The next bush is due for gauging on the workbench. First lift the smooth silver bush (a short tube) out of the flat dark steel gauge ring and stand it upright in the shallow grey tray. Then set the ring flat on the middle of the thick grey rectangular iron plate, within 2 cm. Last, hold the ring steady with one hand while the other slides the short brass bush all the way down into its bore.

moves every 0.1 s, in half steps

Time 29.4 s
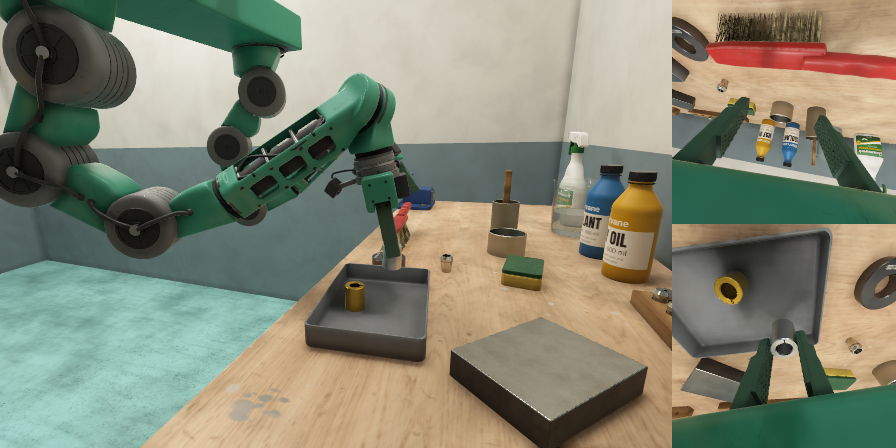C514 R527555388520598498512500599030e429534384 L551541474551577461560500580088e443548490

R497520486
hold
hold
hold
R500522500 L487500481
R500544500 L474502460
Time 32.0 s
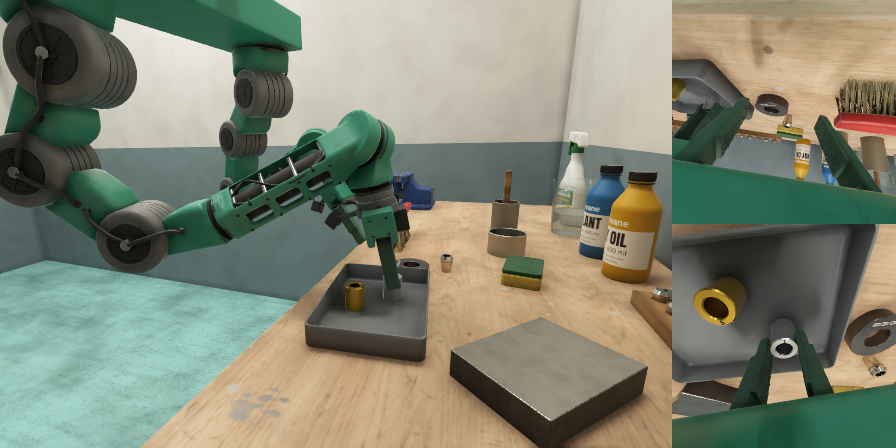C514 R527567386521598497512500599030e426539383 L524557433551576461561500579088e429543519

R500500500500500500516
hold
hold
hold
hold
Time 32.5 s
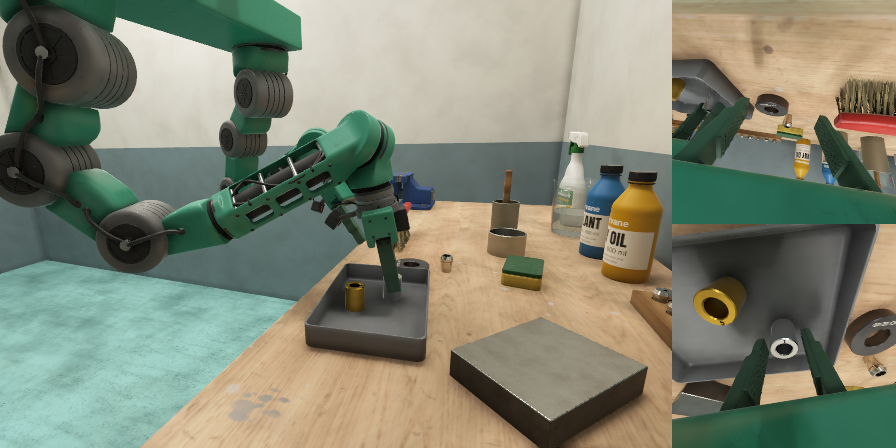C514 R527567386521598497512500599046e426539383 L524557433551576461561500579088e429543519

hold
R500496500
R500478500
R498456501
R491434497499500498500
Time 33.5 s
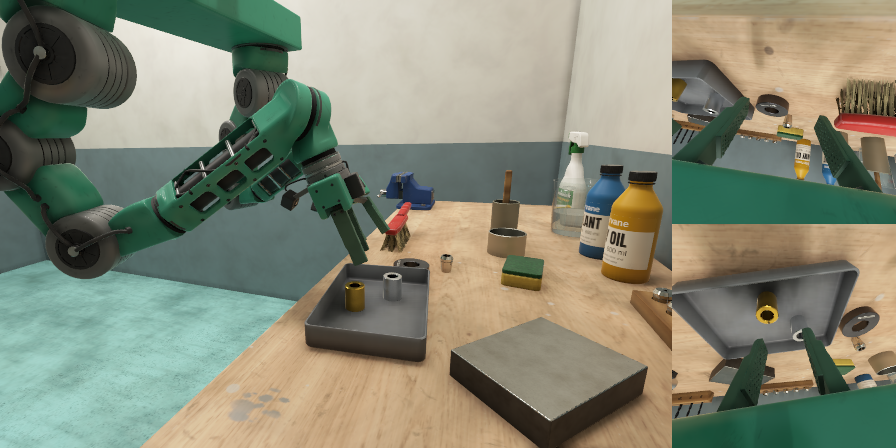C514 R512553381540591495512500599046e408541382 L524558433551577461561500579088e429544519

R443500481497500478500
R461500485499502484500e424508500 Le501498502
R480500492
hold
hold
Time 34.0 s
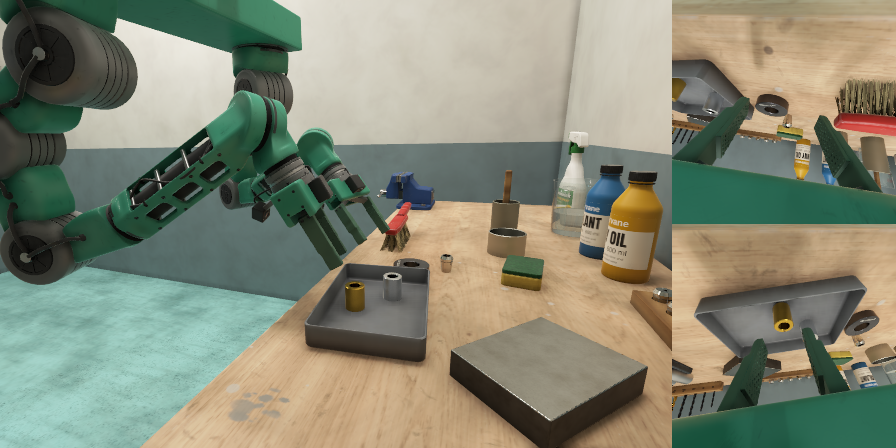C514 R505553379549587494513500599046e390542382 L524557433551576461561500579088e429543519

hold
hold
R512520498 L514502485500508500495
R524540496499498498500 L530506471500518500500e521516455
R532552494 L548508454500528500500e539526434
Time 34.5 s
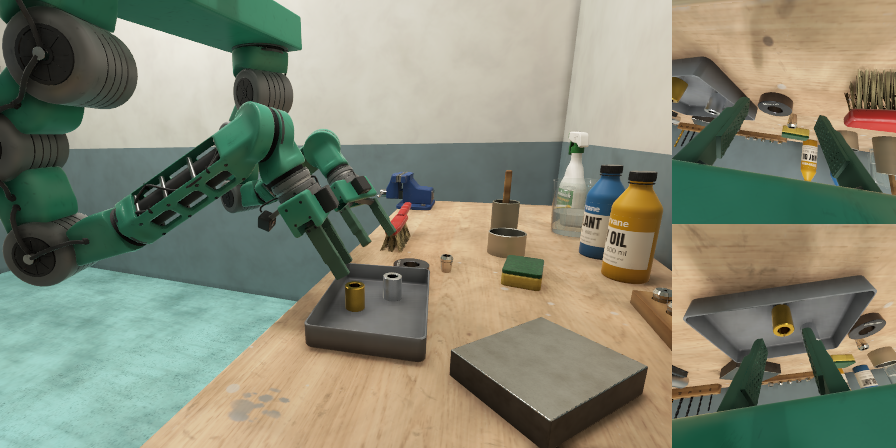C514 R508558378549587494512500599046e391543382 L528558429548577457567500574085e431545515

R530548494 L556510446500532500500
R524544496 L553520444500526500500
R520534497 L545532451498518501500
R510520499 L532538462
L522540472500504500500
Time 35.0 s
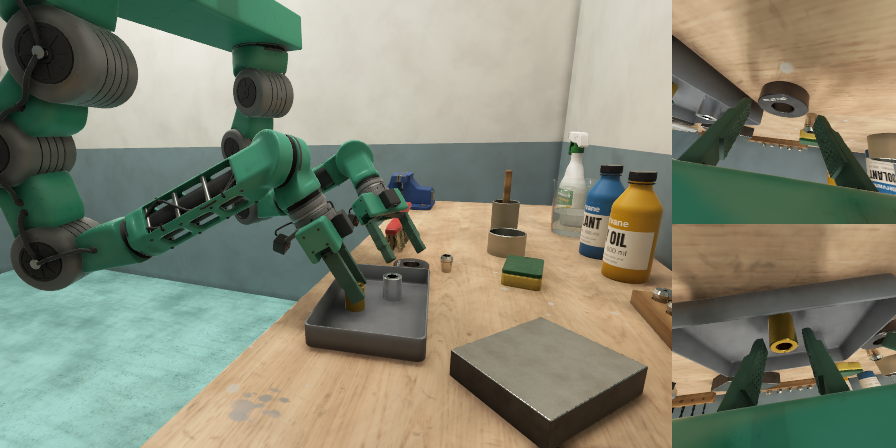C514 R513566378550587494512500599046e393545382 L539565417540577449579500562083e443551502

L517536475
R500500500 L515530480500500500500
L509516489
hold
hold
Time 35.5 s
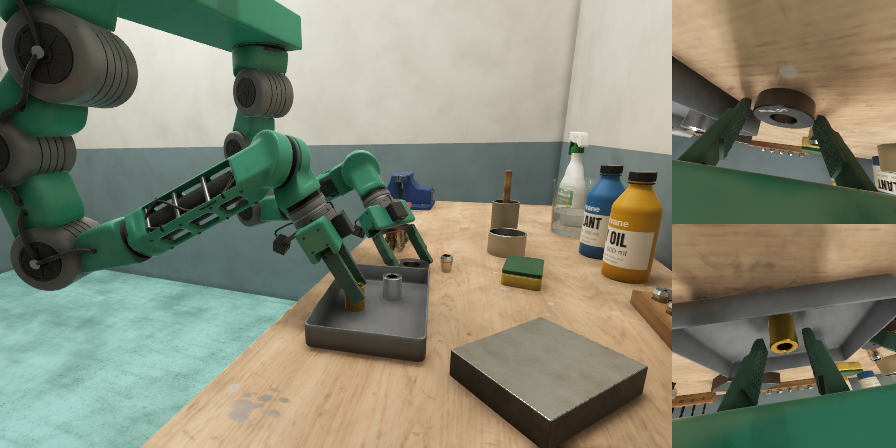C514 R513566378550587494512500599046e393545382 L542570414540577449579500562083e446552500

hold
R500500500500500500473 L500500500500500500476
hold
hold
hold
hold
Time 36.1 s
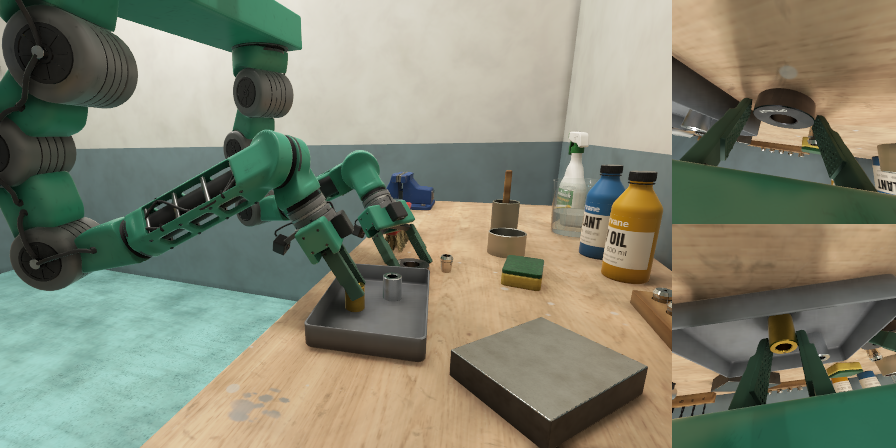C514 R513566378550587494512500599032e393545382 L542570414540577449579500562078e446552500

hold
hold
hold
hold
hold
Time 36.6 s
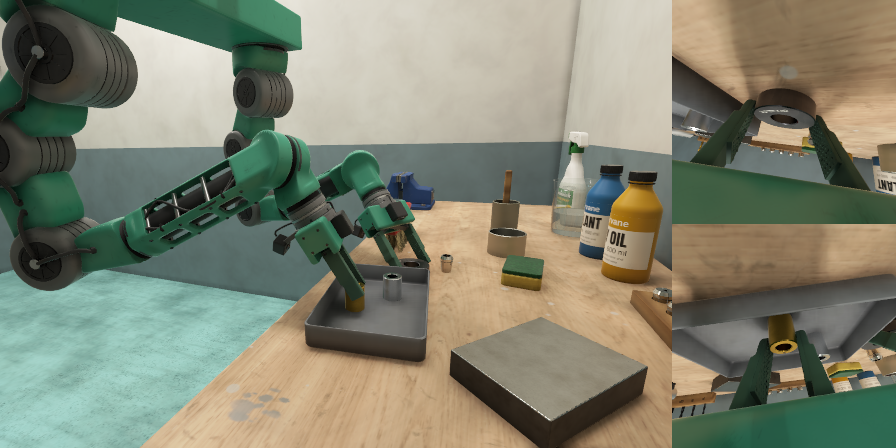C514 R513566378550587494512500599031e393545382 L542570414540577449579500562071e446552500

R500486500
R500462500
R502430499
R502406499
R506402494500496500500
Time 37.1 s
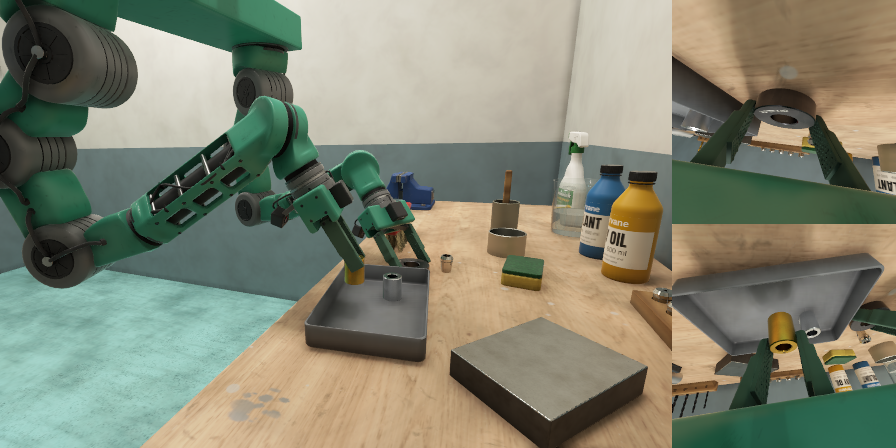C514 R513552377550586494512500599031e398544382 L542570414540577449579500562071e446552500

R517412482500488500500
R527440472498478501500
R532464464497470499500
R537484458497464497500
R539494453496462495500
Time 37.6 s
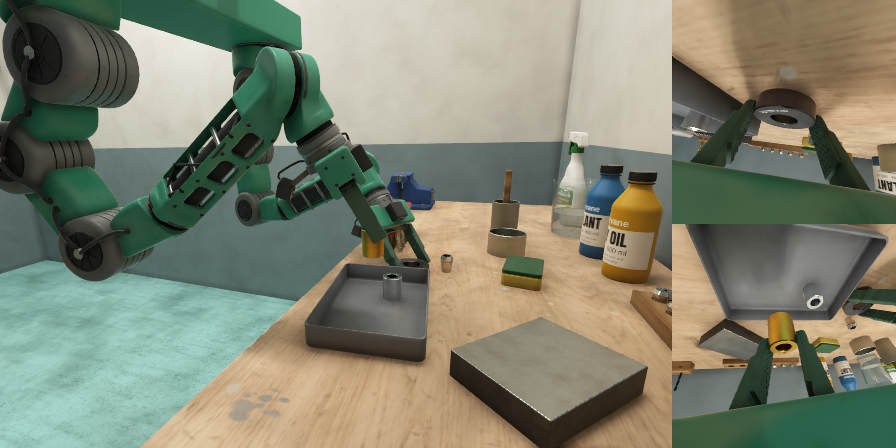C514 R520541369551586504488502599031e412542382 L542570414540577449579500562071e445552500

R540498451496462495500
R540500451497462497500
R540500451497462497500 L502486499
R540500451497462497500 L502462499
R540500451497462497500 L505430490
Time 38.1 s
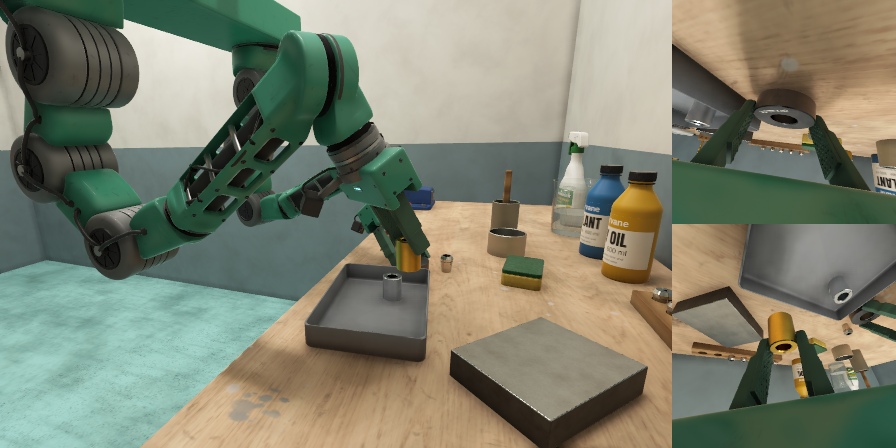C514 R530541357549585519456505590031e425539377 L542566414539577450579500562071e446552500

R540498451495462497500 L508408474
R540498449495460497500 L514416447
R540498449497462497500 L519446418500502500500
R538500449497462497500 L523476398500504500500
R538500449497462497500 L526490388497504499500
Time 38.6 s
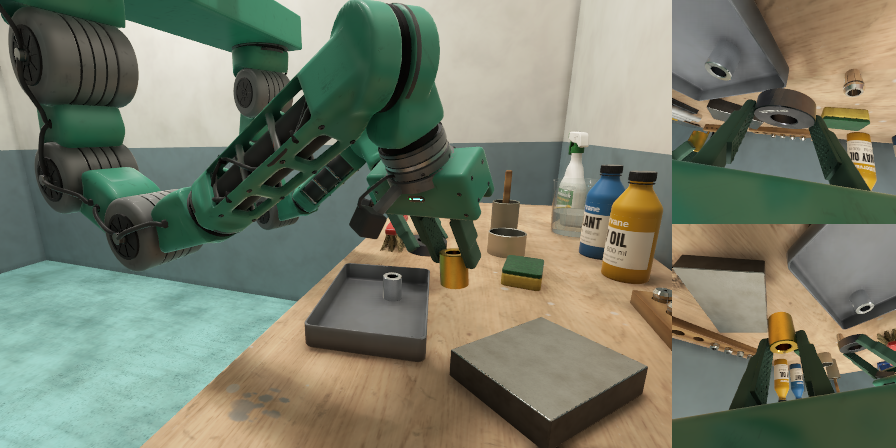C514 R540541345541585533429508570031e440532367 L546553396538577450580500561071e461551487

R538500449497462497500 L525496386497504499500
R538500449497462497500 L526498388497504499500
R537500447496462495500 L525496386497504499500
R537500447497462497500 L526496388497504499500
R537500447495462497500 L526496388
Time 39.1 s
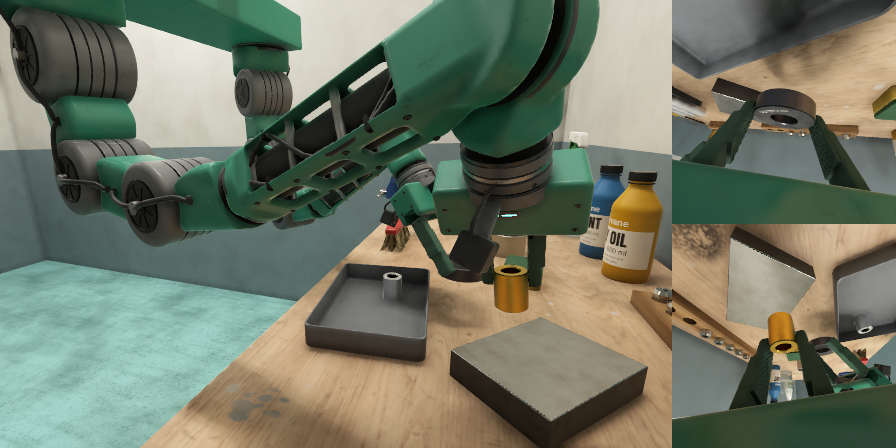C514 R550542332530585543410511541031e454521355 L552553368537577448581500558071e475547470

R537498447495462497500 L526498388500504500500
R536498450496464495500 L526496388
R531500454497468497500 L526496388497504499500
R523500463497476497500 L523498393497504499500
R516498473497484499500 L523498399497504499500
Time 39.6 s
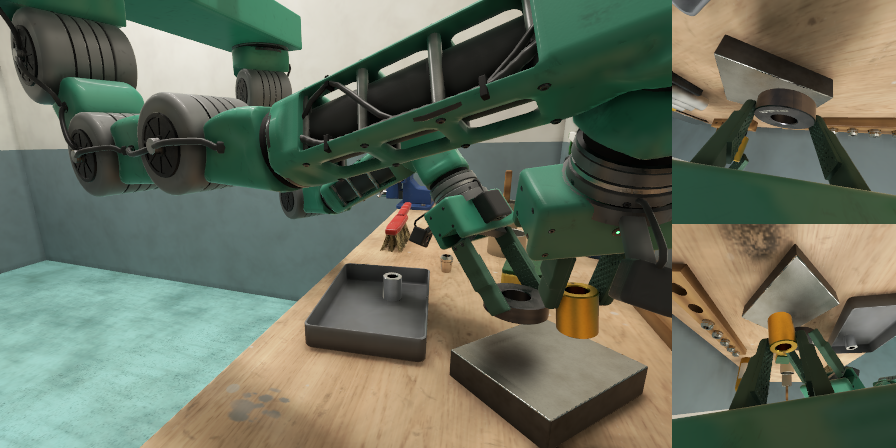C514 R557542321519585548402514515031e467504344 L559554340535577447583500556071e485536450

R511498484497490499500 L520500420
L513506443
L508508468
hold
L503498497
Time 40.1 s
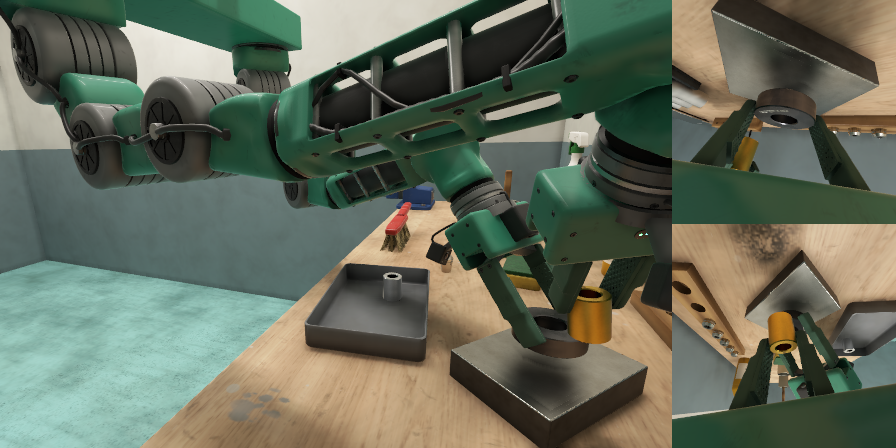C514 R558542320518586548402514512031e470500343 L561556330535577446583500555071e489528441

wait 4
L502496499
hold
hold
R503508520 L501510497500502500500
R504518543 L499522496
R506526555 L497526499
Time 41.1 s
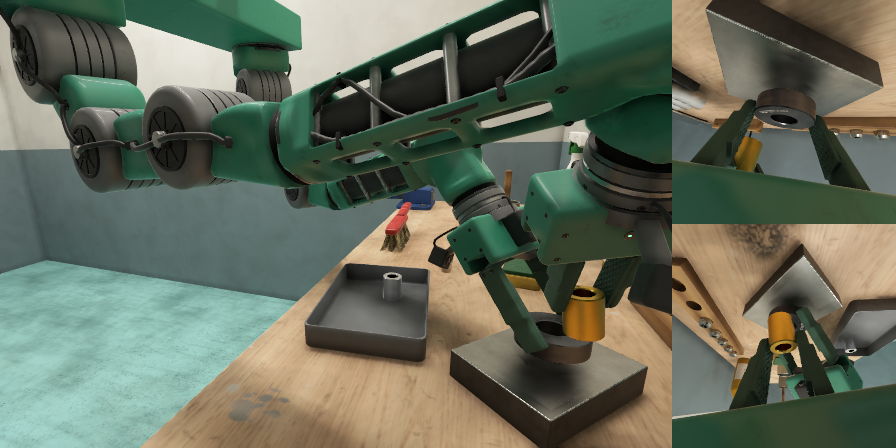C514 R558544324518586548402514512031e469503345 L561558329535577446584500554071e489528442

R505526553 L497520499499500498500
R505524540e494518521 L499514498e497506503
R506522530502500499500e495514516 L501512497e499506503
R503522522
R502522518 L501508502
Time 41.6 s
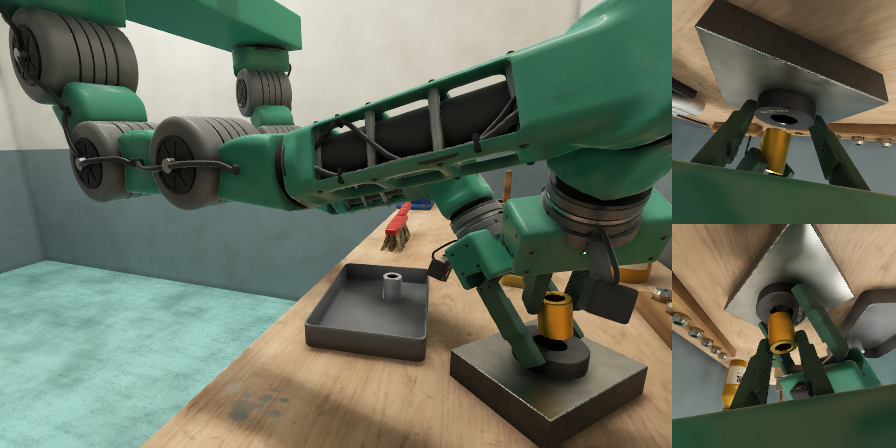C514 R560550334518585549402514512031e467509350 L561561329535576446584500554071e489530442

R501512510
hold
hold
R502500499
R504502499
R503506497
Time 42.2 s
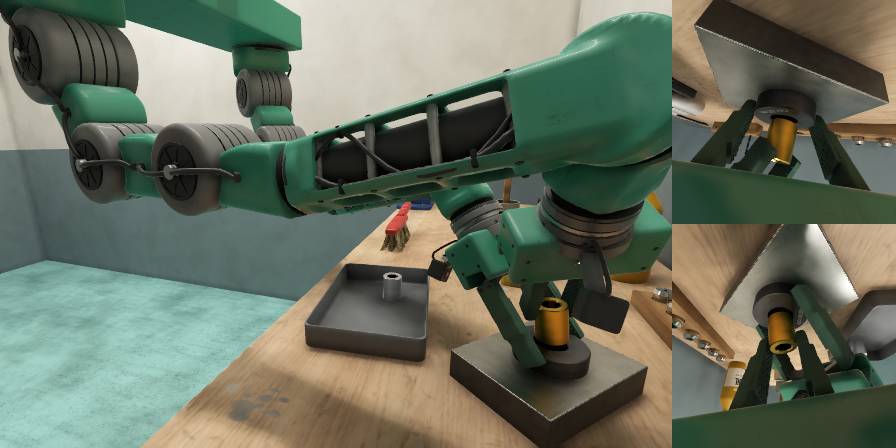C514 R560552335518585549402514512031e467511351 L561561329535576446584500554071e489530442

R500506500498498501500
R498506501498494501500
R496504501498490501500
R494502500498486501500
R494502500499488503500
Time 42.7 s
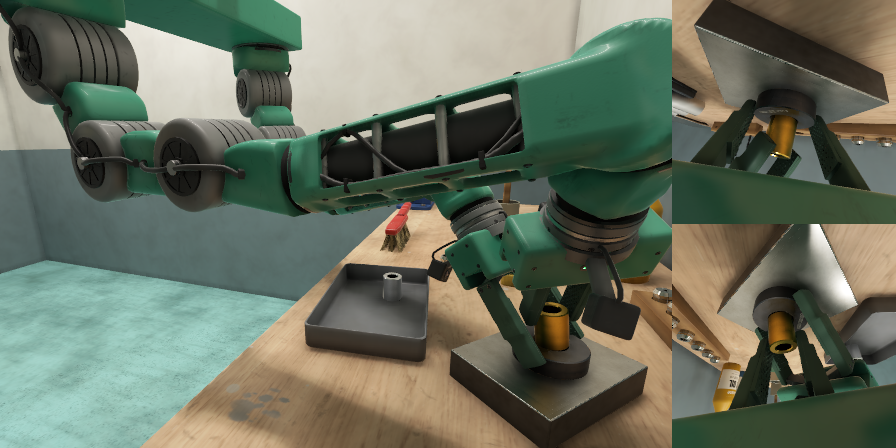C514 R560554335515586548401514506031e468509351 L561561329535576446584500554071e489530442

R496500501499496504500
R498502501503506509500
R500502500504514513500
R500502500503514514500
R500504500502504512500
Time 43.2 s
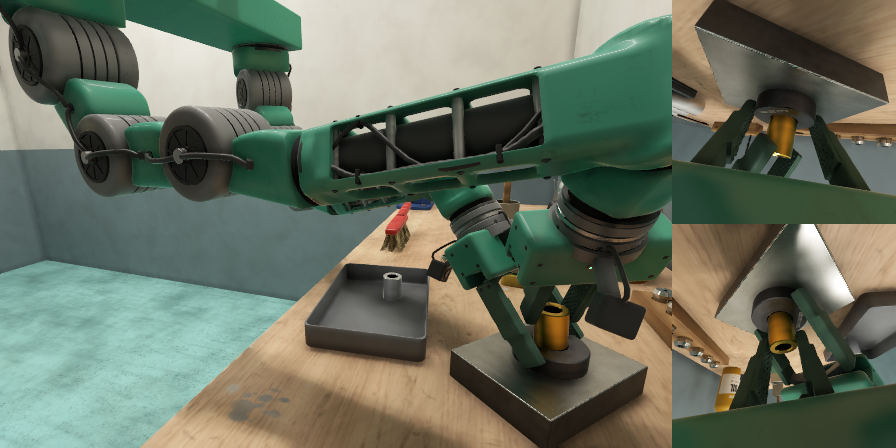C514 R560554335511586549401507510031e471506350 L561561329535576445584500554071e488530442

R498504501501494510500
R498504501500488506500
R498504501499488504500
R498504501499496504500e509498497 Le498500501
R500504500499506504500e498514501
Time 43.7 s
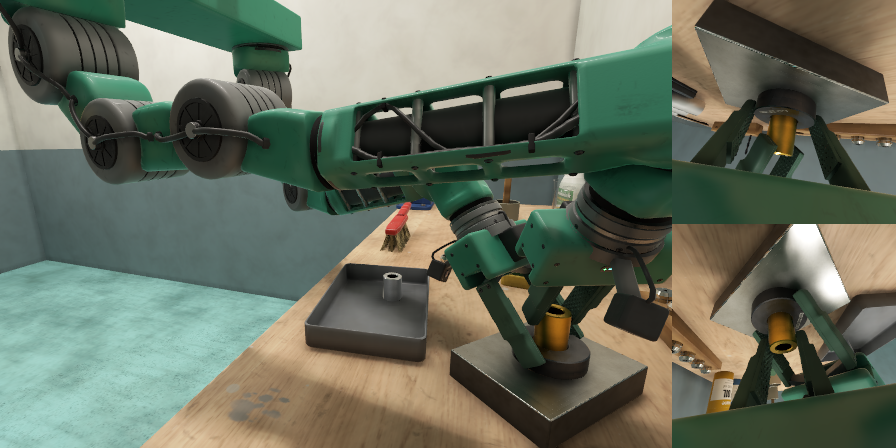C514 R560554335503587550400501503031e475501348 L561561329535576445584500554071e488530442

R500504500501512502500
R502502499501514502500
hold
R500498500500504500500
hold
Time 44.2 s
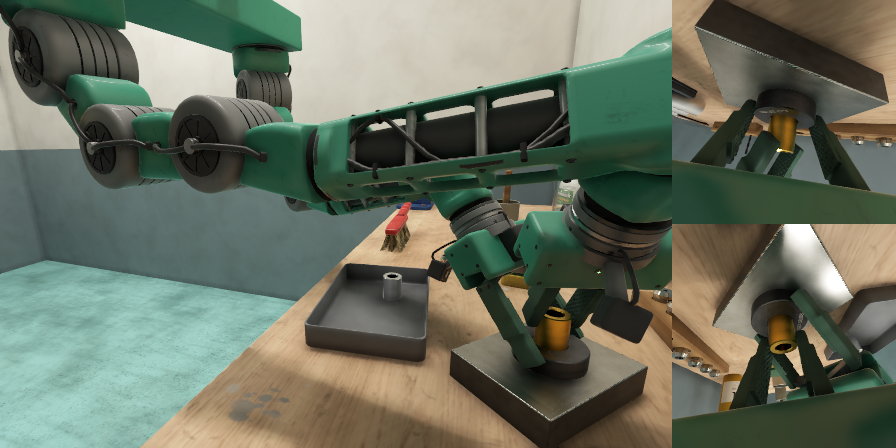C514 R560555335506587550401500511031e474504349 L561561329535576445584500554071e489530442

hold
hold
R500502500500492500500
R498510501500478500500
R498516501
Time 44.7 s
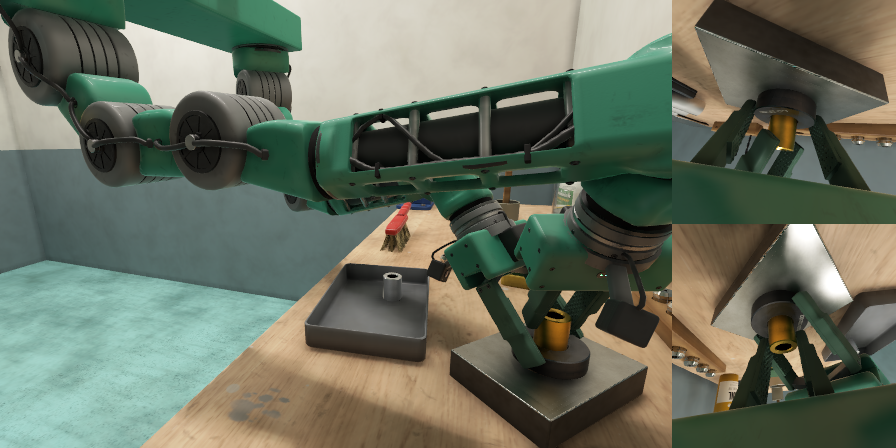C514 R560556335503586550400500505031e475502348 L561561329535576445584500554071e489530442

R500518500500506500500
R502522499500528500500
R504518499500538500500
R502512499
R498516501498494501500
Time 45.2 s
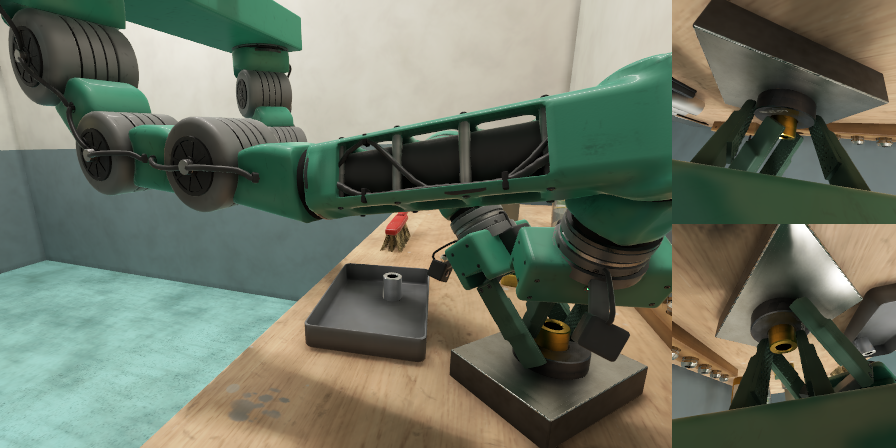C514 R561558335511586549402500521031e471510349 L561561329536576445584500554071e489530442

R494518502498472501500
R494520502498464501500
R494520502
R498520501500504500500
R499522503500520500500
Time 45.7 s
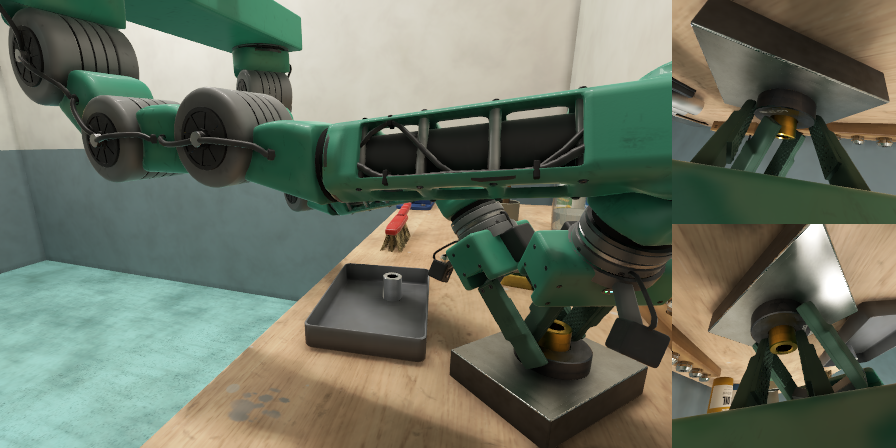C514 R560559334503587550400500505031e475503348 L562561329536576445584500555071e489530442

hold
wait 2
R495514504 L495502504
R495510504501502502513 L495500504503500501514
R495508504 L495498504
hold
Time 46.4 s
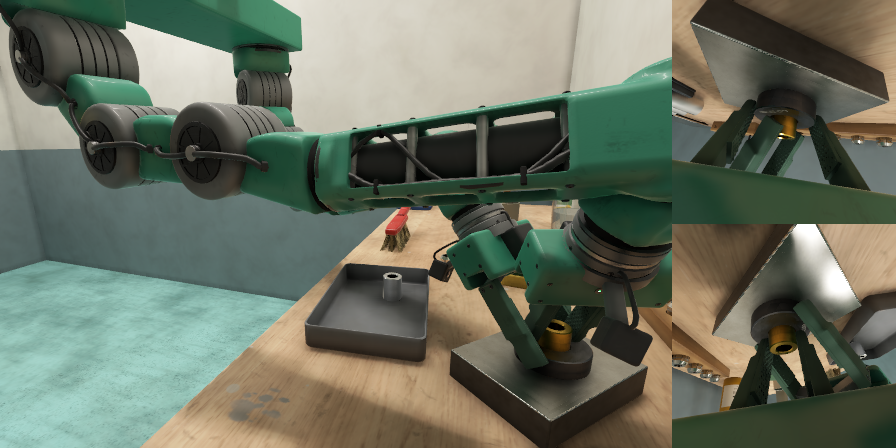C514 R561559334506586550401500512031e474506348 L562561329535576446584500555071e489530442

hold
hold
R499506503500500500500
hold
R499506503
